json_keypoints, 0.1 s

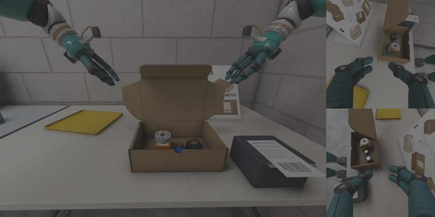R 603 -248 230, 5 58 -82, 99 -12 -3, 35, tips 0 -26 146, 12 26 146, -12 26 146. L 600 158 226, 6 -65 -76, -99 -12 2, 34, tips 0 26 145, 12 -25 146, -12 -26 147. Base. Camera 201 -2 275, 94 -2 -35, -2 -100 0
{"right": {"points": [597.6, -317.2, 327.8, 575.8, -244.7, 230.8, 630.2, -251.4, 229.1], "thumb": [0.0, -26.1, 145.6], "index": [11.5, 25.7, 146.3], "middle": [-11.5, 26.0, 146.3]}, "left": {"points": [592.6, 235.3, 316.9, 572.8, 154.5, 226.2, 626.6, 161.0, 224.9], "thumb": [0.0, 26.0, 145.3], "index": [11.5, -24.7, 146.2], "middle": [-11.5, -25.9, 146.7]}, "base": [0.0, 0.0, 0.000]}

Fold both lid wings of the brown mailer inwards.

{"right": {"points": [600.4, -303.0, 308.6, 578.2, -230.5, 211.5, 633.3, -237.2, 209.8], "thumb": [0.0, -26.4, 145.6], "index": [11.5, 25.7, 146.4], "middle": [-11.5, 26.3, 146.4]}, "left": {"points": [598.5, 221.6, 298.8, 578.5, 140.8, 208.1, 632.5, 147.3, 206.8], "thumb": [0.0, 26.3, 145.3], "index": [11.5, -25.0, 146.2], "middle": [-11.5, -25.5, 146.0]}, "base": [0.2, 0.2, 0.000]}
